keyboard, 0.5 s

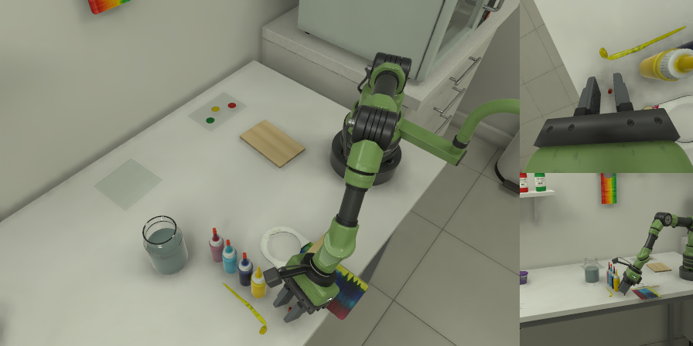R 55 741 286, -47 83 -31, -56 0 83, 24. Camera 775, 0 76 64, 100 0 0

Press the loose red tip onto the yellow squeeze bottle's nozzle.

> f8 x3
